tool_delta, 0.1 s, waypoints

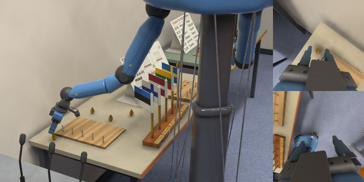R 627 832 2310, 0 100 0, 99 0 12, 94. L -448 1036 1874, -42 91 2, 5 0 100, 46. Base. Camera 1865, 0 40 92, 100 1 0

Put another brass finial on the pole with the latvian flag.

R500500500 L491502520500500501500 B501500500
